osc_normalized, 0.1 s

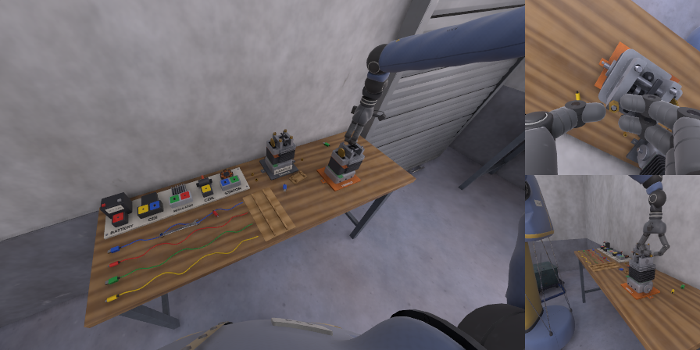R 868 -491 213, -1 0 -100, -75 66 0, 17, tips 0 -20 159, 15 19 160, -15 19 160. Base. Head -4 47. Camera 137 -13 795, 67 -4 -74, -6 -100 0

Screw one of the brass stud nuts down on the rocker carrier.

[-0.002, 0.002, 0.000, 0.000, 0.002, 0.300, 0.78, 0.000, 0.000, 0.000, 0.000, 0.000, 0.000, 0.000, 0.000, 0.000, 0.000, 0.000, 0.000, 0.000, 0.000]
